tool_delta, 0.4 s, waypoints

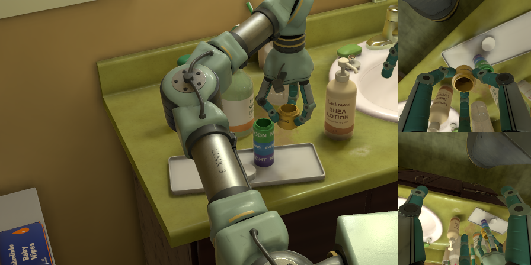R 348 597 982, 0 100 0, -100 0 -6, 142, tips 0 -82 147, 71 41 147, -71 41 147. L 133 717 1111, 0 100 0, -98 0 -20, 36, tips 0 25 146, 23 -14 146, -23 -13 146. Base. Camera 853, -3 56 83, 100 6 0

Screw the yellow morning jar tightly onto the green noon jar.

R500500500 L477531494500500390485t500480491i475515486m525514486 B500500500
